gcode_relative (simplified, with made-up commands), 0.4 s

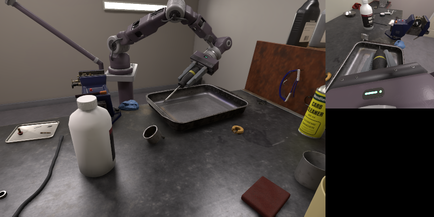R 373 300 1025, 50 -70 -51, -71 -67 22, 35. Camera 1059 171 1256, -89 6 -46, 5 100 3

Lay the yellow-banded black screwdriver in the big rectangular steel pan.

G91 G1 X27.0 Y46.8 Z-16.1 A10.3 B-3.2 C1.2 S24.6
